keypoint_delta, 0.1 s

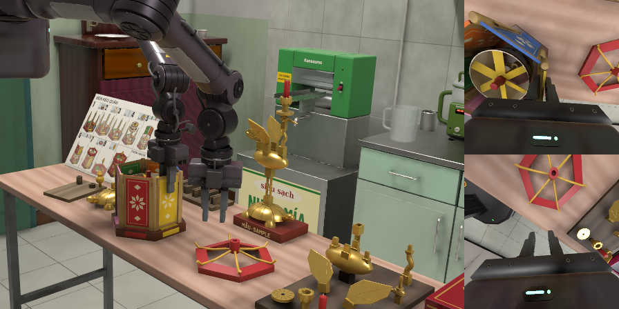R -18 464 1191, 0 100 1, 100 0 -7, 26. L -148 497 1466, 0 100 0, 74 0 -68, 14. Base. Camera 1392, 1 26 96, 100 -4 0

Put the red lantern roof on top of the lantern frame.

R512515529482500502518501500 L500462502500500499500500499 B500500500
